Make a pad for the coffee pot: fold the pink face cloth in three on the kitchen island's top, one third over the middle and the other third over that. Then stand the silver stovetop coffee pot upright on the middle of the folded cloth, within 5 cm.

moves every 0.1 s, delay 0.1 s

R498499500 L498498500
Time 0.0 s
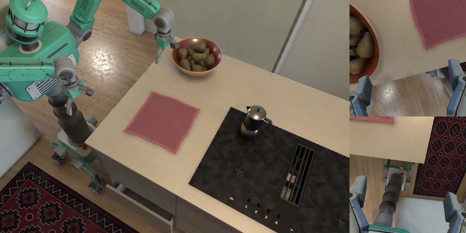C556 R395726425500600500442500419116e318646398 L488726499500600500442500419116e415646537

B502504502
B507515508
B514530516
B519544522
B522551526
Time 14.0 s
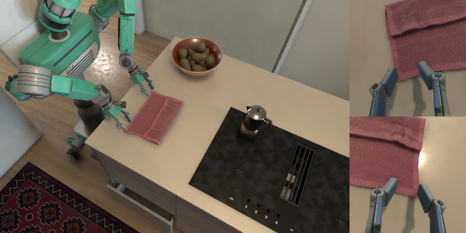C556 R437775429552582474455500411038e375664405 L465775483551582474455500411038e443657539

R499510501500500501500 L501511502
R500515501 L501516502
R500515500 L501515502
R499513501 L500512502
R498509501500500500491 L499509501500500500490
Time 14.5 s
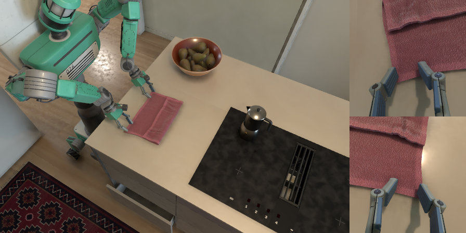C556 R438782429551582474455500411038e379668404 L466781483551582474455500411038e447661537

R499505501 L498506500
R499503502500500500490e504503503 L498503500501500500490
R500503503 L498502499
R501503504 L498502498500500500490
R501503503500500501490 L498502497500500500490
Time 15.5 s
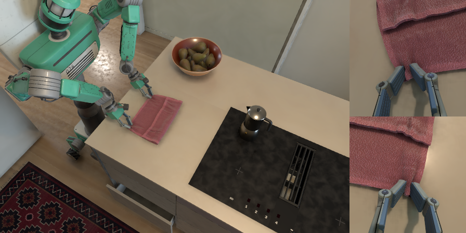C556 R439783432551582474455500411007e382670406 L465783481551582474454500411009e448664534

R499502500 L499502501500500500495
hold
L500501501
R501496498501501503500 L502495501502500503500
R504487496503501507500 L505487500504500506500e485484504
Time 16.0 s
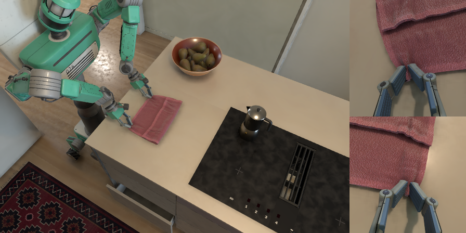C556 R439783432551582474455500411005e382670406 L464783481551582474454500411005e448664534

R508480494504500510500 L510479498505499510500e481479507
R512475493505500513500 L513474496506499512500e493485515
R518474491506500514500e490492497 L518474492507500514500e516499526
R525475490508500515500e496511478 L524476490507500516500e537516533
R529480487508500517500e504527469 L528481488508500517500e546530530
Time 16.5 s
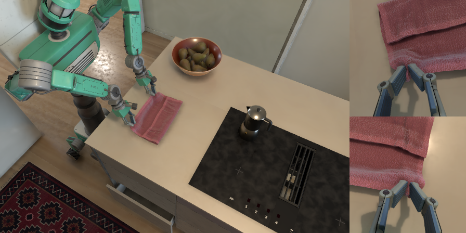C556 R445773429533593482454499411005e376662409 L471773477534592483455501411005e445658540

R530485485508500517500e513535474 L531485487508501517500
R530491485508500517500e520539483 L531491487508501517500
R530496485508500516500 L531495487508500517500
R529502485508500516500 L530502488508500516500
R528508486508500515500 L529508488508500515500
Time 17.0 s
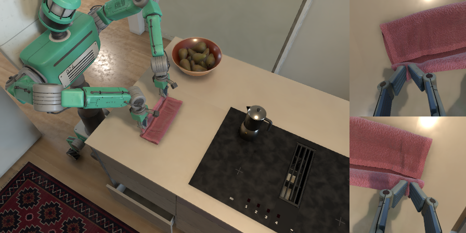C556 R462769421504600497454499411005e383679398 L487768470505600498455500411005e464676547

R526511487507500514500 L526511489507500514500
R523511488506500512500 L524510490506500512500
R518510490504500509500 L519510492504500509500
R513512492502500506500 L514512495502501506500
R507509495501500503500 L508510498501501503500
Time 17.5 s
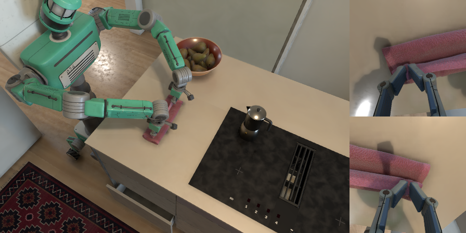C556 R474775415483598509454500411005e399700406 L500775463483598509455500411005e468697532

R502504498
hold
hold
hold
R499498498500500500510 L501499501501500500510
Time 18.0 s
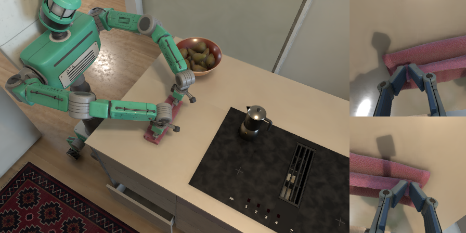C556 R476777414481598510454500411005e402706410 L501777463481598509455500411005e468703529

R500498496500500500518 L503498501501500500518
R501497495 L504497501
R501496495499500499533 L505495502499500499533
R502494494498500498500 L506494502499500498500
R504492494498500496500 L507492501498500496500
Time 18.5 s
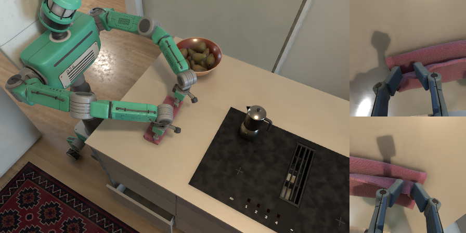C556 R477777412481598509454500411029e403707411 L504776463482598509455500411036e468704528

R506489493497500494500 L508489499497500494500
R505484493497500493515 L510484500496500492515
R501475496497500494500 L505475502496499491500e501482510
R495467499498500496518e493483494 L500466505497497491518e499474516
R487461502499501497500e487477490 L495460512497496490500e497464523
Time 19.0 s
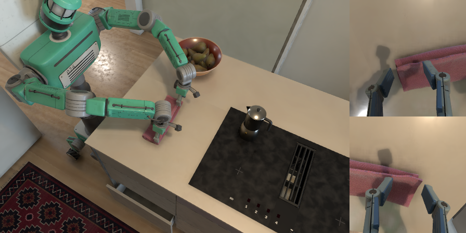C556 R480769409491599504454499411058e401701409 L508768463494600504456500410057e468697532

R479459503499501498519e482470487 L492458518496495489519e494458530
R470461503499501498500e475465483 L489459526496495488500e492455538
R464465504499501498519e470466481 L487462533496495488519
R459471505499501498500 L486468538496495488500
R456476505499500498518 L485472541496495489518
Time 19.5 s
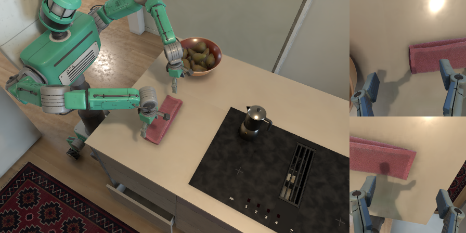C556 R467750410495600502453500412101e387683400 L504749475515599496464502407101e464674550

R454480504 L484477543496495489500
R453484504500501499500e463479482 L484480544496494488500
R452487505500501498500e462483482 L484483544496494488500
R453489504499501498500e463485485 L484485543497495490500
R457492504e468488489 L485489540498497493500
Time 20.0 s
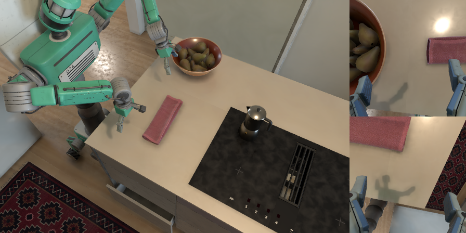C556 R443741413500600501452500412116e365668391 L497738498536593490474500403116e451654574

R464494503e475492491 L487491534499498496500
R479497502 L493495520
L498498507
hold
hold
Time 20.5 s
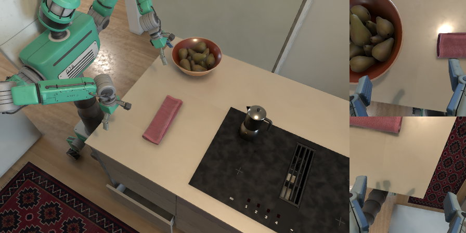C556 R431740415500600500452500413116e353663387 L493736509541591490476500403116e444650587

hold
hold
R498498501 L498497500
R498498500 L498497500
R498498500
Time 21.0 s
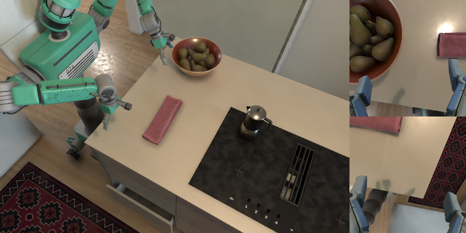C556 R431740415499600500452500412116e353663388 L493735509541591490476500403116e444650587

hold
hold
hold
B499501496
B495503485
B490506469
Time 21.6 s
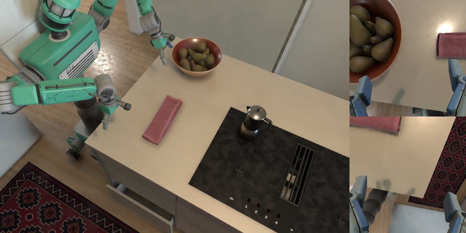C556 R430739414499600500451500413116e353663388 L492735508541591490475500403116e444649587

B484509454
B481512441
B478514433
B477515428
B477515430
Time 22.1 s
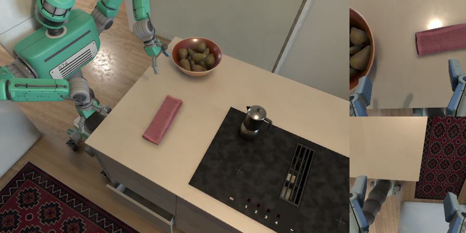C556 R404739410500600500435500424116e326663398 L483735490538591482457500410116e451649578

B479513434
B482511444
B486508457
B491505472
B497502487
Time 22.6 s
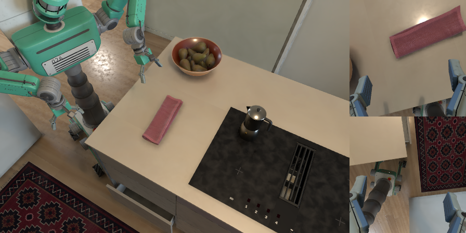C556 R377739413500600500421500439116e297663417 L471735475534591475440500420116e457649566

B499502491
B499504483
B497508469
B497511457
B495513447
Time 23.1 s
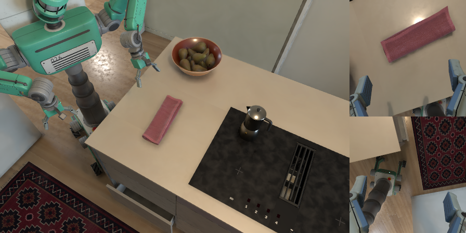C556 R369740412500600501416500445116e289663423 L467735467532591472434500425116e460649561

B495515438
B494517430
B494518425
B493519422
B493519420
